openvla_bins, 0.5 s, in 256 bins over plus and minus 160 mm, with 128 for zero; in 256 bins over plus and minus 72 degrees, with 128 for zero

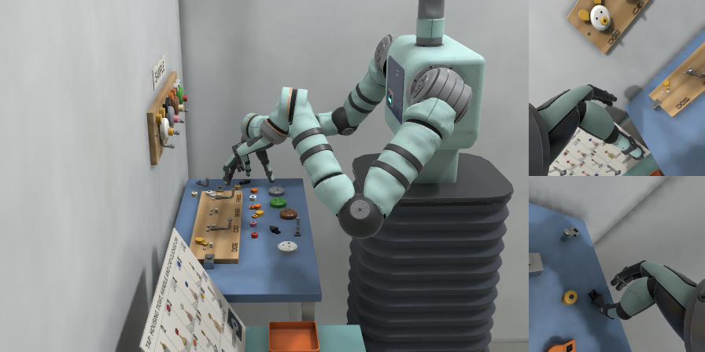R -65 -18 2096, 10 91 41, -47 -32 82, 36, tips 13 15 105, 20 64 106, 6 64 105. L -33 8 1463, 1 93 37, 100 -1 1, 81, tips 13 10 103, 18 -89 104, 3 -90 105. Base. Camera 1639, -1 -93 -37

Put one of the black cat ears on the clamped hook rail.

127 129 127 128 128 128 113 128 128 128 128 128 128 128 128 128 128 128 128 128 128 128 255 128 128 128 128 128 128 128 128 128 128 128 128
